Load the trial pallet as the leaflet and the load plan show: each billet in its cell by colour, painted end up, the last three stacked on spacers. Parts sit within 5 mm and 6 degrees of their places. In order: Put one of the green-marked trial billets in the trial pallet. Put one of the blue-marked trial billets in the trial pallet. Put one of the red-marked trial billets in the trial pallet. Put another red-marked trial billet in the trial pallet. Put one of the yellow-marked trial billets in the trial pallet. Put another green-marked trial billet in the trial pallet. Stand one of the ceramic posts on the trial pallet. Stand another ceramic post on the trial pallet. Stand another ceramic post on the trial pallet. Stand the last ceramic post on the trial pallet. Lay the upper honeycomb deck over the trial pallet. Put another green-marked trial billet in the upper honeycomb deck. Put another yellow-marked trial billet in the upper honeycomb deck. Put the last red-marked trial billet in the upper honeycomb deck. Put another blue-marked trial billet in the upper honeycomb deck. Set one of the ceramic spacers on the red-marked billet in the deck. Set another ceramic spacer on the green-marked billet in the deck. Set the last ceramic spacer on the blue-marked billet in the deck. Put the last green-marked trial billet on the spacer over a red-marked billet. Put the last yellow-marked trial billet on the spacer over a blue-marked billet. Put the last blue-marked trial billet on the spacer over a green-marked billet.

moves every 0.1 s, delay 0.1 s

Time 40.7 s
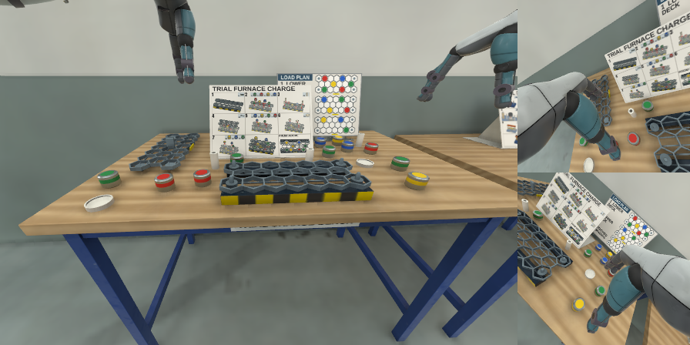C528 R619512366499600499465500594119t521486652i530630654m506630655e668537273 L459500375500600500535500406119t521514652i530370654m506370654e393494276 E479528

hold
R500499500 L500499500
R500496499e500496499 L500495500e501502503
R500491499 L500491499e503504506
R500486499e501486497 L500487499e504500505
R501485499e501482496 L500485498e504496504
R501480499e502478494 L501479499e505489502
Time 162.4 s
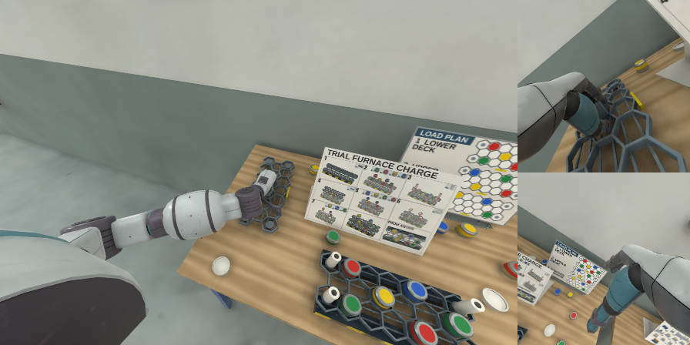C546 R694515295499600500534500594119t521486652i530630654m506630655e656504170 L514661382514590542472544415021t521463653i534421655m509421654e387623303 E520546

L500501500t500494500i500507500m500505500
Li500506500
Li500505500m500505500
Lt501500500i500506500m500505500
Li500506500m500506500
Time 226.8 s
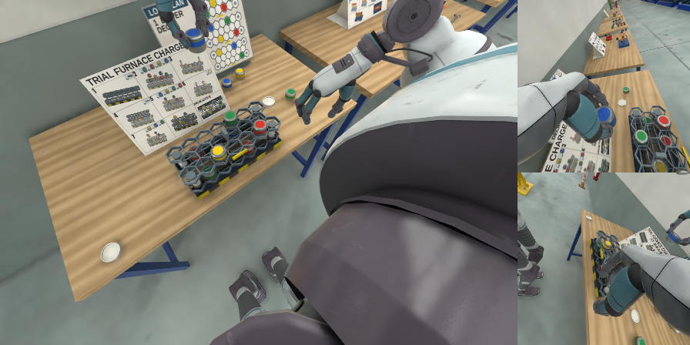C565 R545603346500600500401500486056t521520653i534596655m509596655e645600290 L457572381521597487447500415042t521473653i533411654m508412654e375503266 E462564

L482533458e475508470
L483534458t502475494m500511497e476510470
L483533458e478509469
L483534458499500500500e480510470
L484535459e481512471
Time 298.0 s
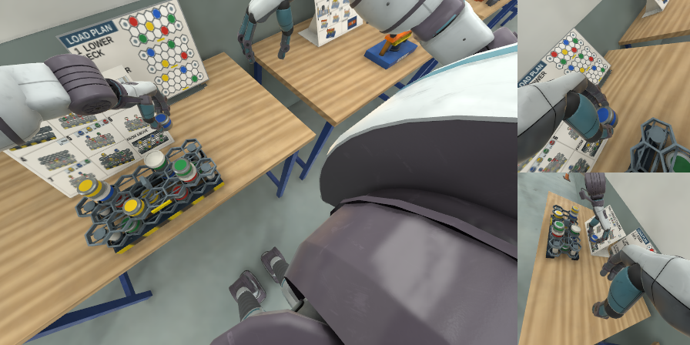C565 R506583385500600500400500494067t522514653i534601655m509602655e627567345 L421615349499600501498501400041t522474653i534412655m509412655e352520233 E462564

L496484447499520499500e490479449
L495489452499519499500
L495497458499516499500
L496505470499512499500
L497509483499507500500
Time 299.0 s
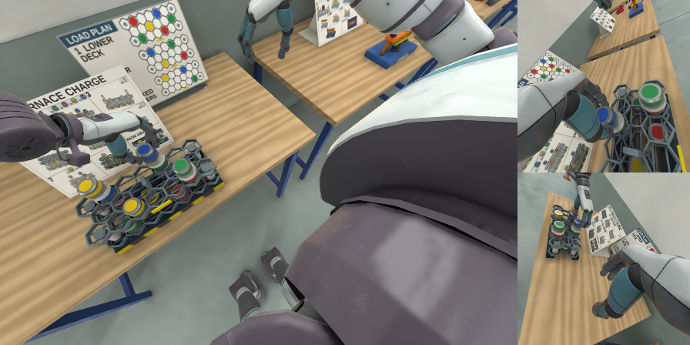C565 R506583385500600500400500494067t522514653i534601655m509602655e627567345 L418613322500600500463500407041t522474653i534412655m509412655e348515210 E462564

hold
hold
hold
hold
L500498501
hold
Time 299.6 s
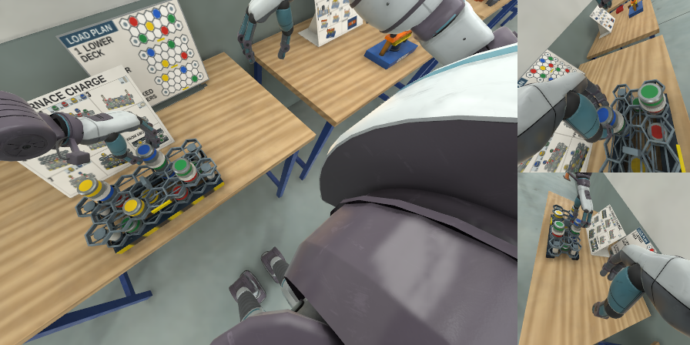C565 R506583385500600500400500494067t522514653i534601655m509602655e627567345 L418613322500600500463500407041t522474653i534412655m509412655e348515210 E462564

Lt503473493
hold
hold
L502500499
L503501499
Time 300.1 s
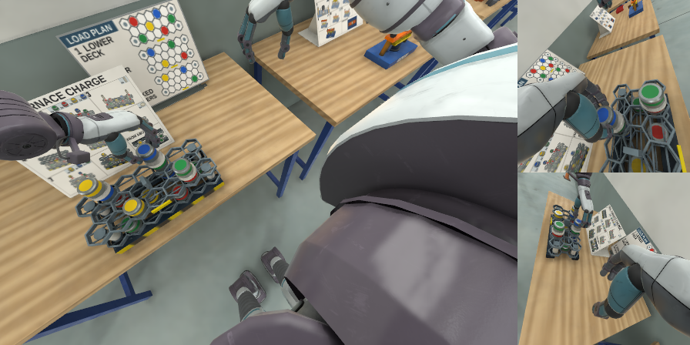C565 R506583385500600500400500494067t522514653i534601655m509602655e627567345 L418613322500600500463500407041t522474653i534412655m509412655e348515210 E462564

L503502499
L501502500
L500503500
L500503500e500500501
L501502499e500500501
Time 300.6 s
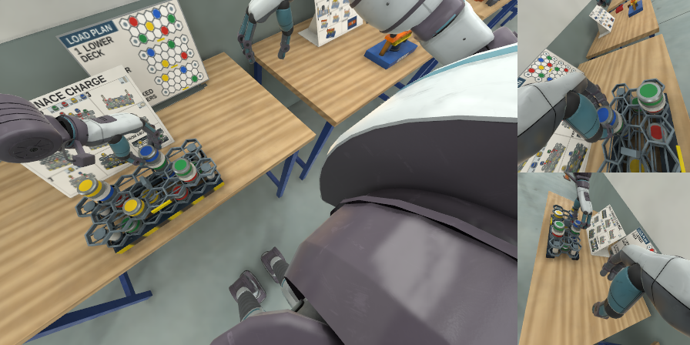C565 R506583385500600500400500494067t522514653i534601655m509602655e627567345 L419615322500600500463500407041t522474653i534412655m509412655e348516211 E462564

L501503499t502480496i499511498m499509497e500500501
L500503499t501493499i500504499m500503499
L500501500t500501500i500499500m501500500
Lm500499500
Li499499500m500499500
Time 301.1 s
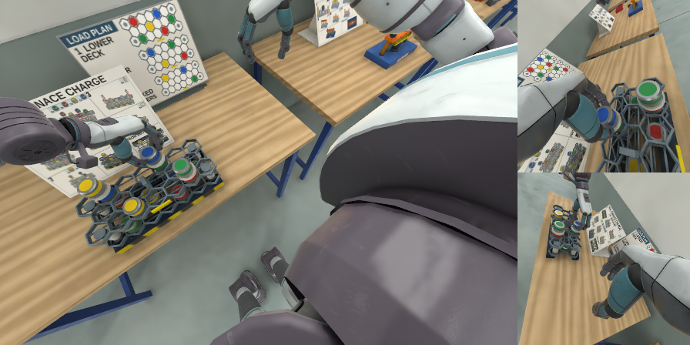C565 R506583385500600500400500494067t522514653i534601655m509602655e627567345 L419616322500600500463500407045t522476653i534411655m509411655e348517212 E462564

Lt500500499m500499500
Lt500502500i500497500m500497500
Lt500506500i500492500m500492500
Lt499506500
Lt499503500i500496499m500496499
Lt500499500
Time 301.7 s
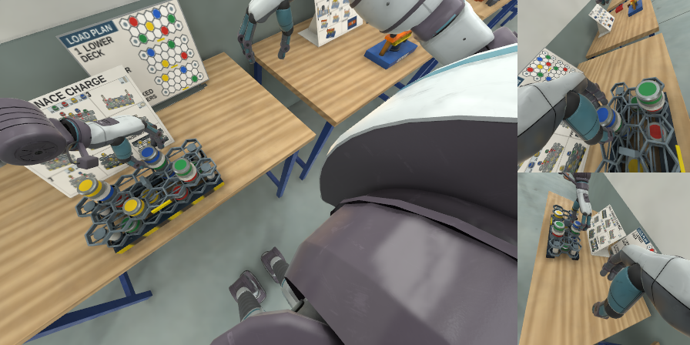C565 R506583385500600500400500494067t522514653i534601655m509602655e627567345 L419617322500600500463500407059t521482653i534403655m509403655e348517212 E462564

L500497500i500501500
L500491500t500499500
L499479500
L498467499500501500500e503479490
L493459496500502500500t500504500i500496500m500497500e503474482
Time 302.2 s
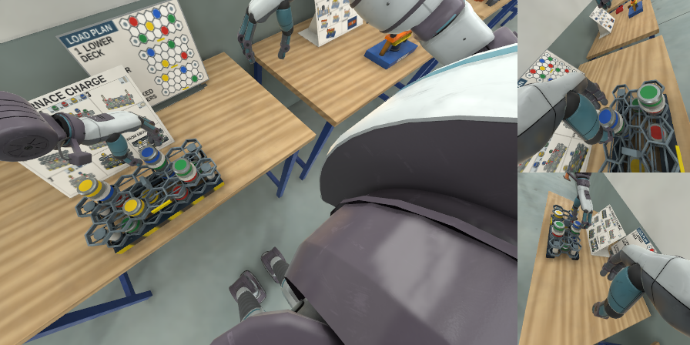C565 R506583385500600500400500494067t522514653i534601655m509602655e627567345 L418609322500600500463500407057t522480653i534404655m509403654e348513209 E462564

L484458490500503500500t500507500i500493500m500493500e502478471
L473463483500504500500t500510500i500490500m500490500e500488459
L464467479500504499500t500509500i500492500m500492500e500497454
L459472476
L458477475499499500500
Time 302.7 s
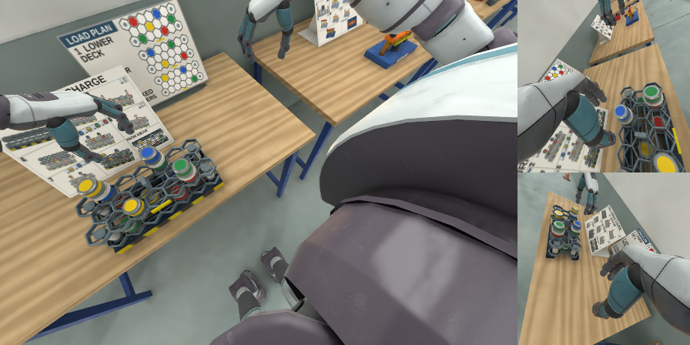C565 R506583385500600500400500494067t522514653i534601655m509602655e627567345 L403590313500600501458501409079t521492653i534392655m509392654e349508190 E462564

L463483476499497500500
L470491479499496500500e503506466
L479502484499496500500
L488507491
L496508497
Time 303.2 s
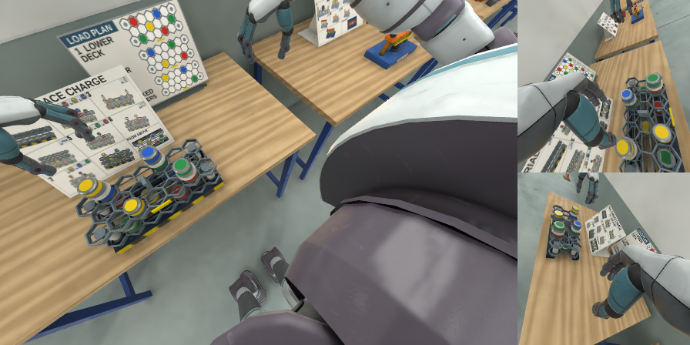C565 R506583385500600500400500494067t522514653i534601655m509602655e627567345 L391588304500600501463501407080t521492653i534392655m509392654e349512174 E462564

hold
hold
L500500500
hold
hold
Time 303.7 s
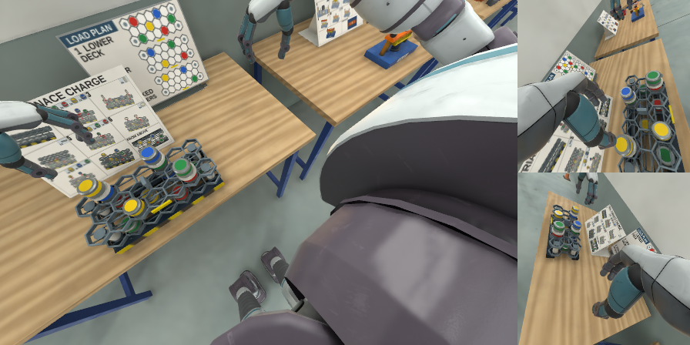C565 R506583385500600500400500494067t522514653i534601655m509602655e627567345 L391589304500600500463500407080t521492653i534392655m509392654e349512174 E462564

hold
hold
hold
hold
hold
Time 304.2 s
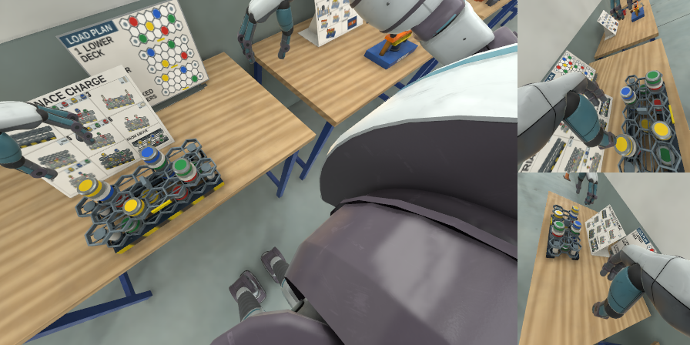C565 R506583385500600500400500494067t522514653i534601655m509602655e627567345 L391589304500600500463500407080t521492653i534392655m509392654e349512174 E462564

hold
hold
hold
hold
hold
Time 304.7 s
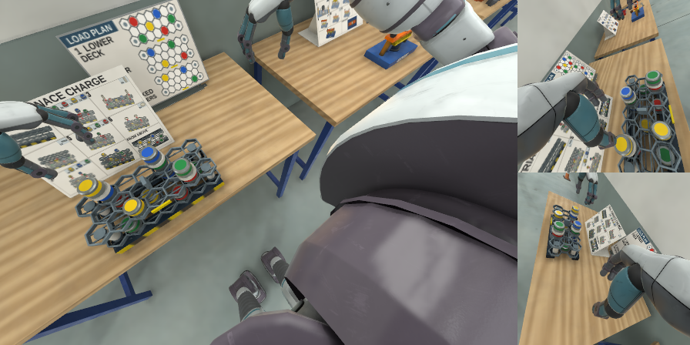C565 R506583385500600500400500494067t522514653i534601655m509602655e627567345 L391589304500600500463500407080t521492653i534392655m509392654e349512174 E462564

done
